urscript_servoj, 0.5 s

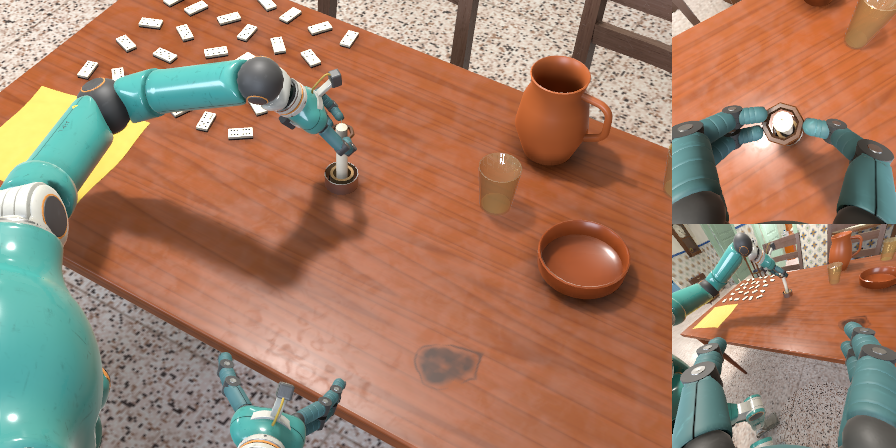R joints 59 44 20 141 95 -84 105, 402 -99 243, 28 90 -34, 90 -37 -24, 126, tips 0 -75 146, 12 74 147, -12 74 147. L joints 52 79 1 107 54 -86 127, 603 460 123, 60 21 -78, 20 -97 -11, 37, tips 0 28 130, 12 -24 130, -12 -29 131. Torso joints 314. Camera 314 -916 1427, 13 66 -74, 98 -21 -1
servoj([1.0364, 0.7637, 0.3456, 2.4559, 1.6641, -1.4663, 1.8402]) # right
rq_move(0) # right
set_thumb([0.000, -0.075, 0.146]) # right
set_index([0.012, 0.074, 0.147]) # right
set_middle([-0.012, 0.074, 0.147]) # right
servoj([0.9159, 1.3867, 0.0224, 1.8719, 0.9496, -1.5096, 2.2105]) # left
rq_move(180) # left
set_thumb([0.000, 0.028, 0.130]) # left
set_index([0.012, -0.024, 0.130]) # left
set_middle([-0.012, -0.029, 0.131]) # left
set_torso([0.314])

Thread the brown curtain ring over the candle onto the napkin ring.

servoj([1.0384, 0.7647, 0.3460, 2.4558, 1.6650, -1.4665, 1.8416]) # right
servoj([0.8080, 1.3222, -0.0166, 1.8830, 0.8408, -1.4036, 2.2510]) # left
rq_move(210) # left
set_thumb([0.000, 0.024, 0.129]) # left
set_middle([-0.012, -0.022, 0.129]) # left
